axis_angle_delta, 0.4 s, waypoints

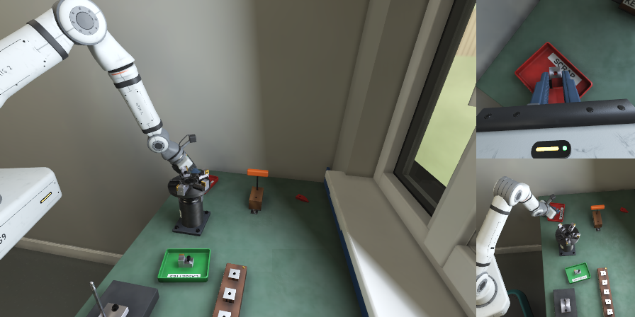R 579 346 50, 59 21 -78, 35 -94 1, 20. Base. Camera 624 -466 514, 12 89 -43, 99 -12 2

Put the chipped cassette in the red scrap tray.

position: 0.2 0.7 -2.0; gripper: 3.6
base: 0.0 0.0 0.0
